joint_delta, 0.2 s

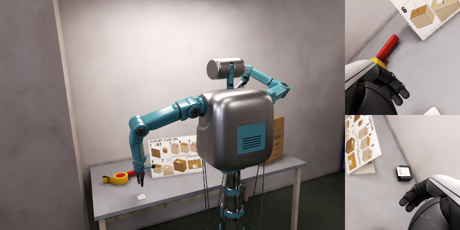R joints 97 70 -63 105 97 -101 10, 389 -358 1332, -27 -14 -95, 85 43 -30, 69, tips 15 5 124, 21 89 125, 4 89 125. L joints 24 80 -83 89 -40 -10 127, 298 498 861, -3 0 -100, -100 4 3, 32, tips 15 -23 124, 21 -71 125, 4 -70 125. Torso joints 478. Base. Camera -1097 776 1607, 92 -34 -21, -36 -93 -5

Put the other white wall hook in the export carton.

R500500500500500500500499t500499500i500500500m500501500 L377422637403328530615502t500501500i500499500m500499500 B500500500
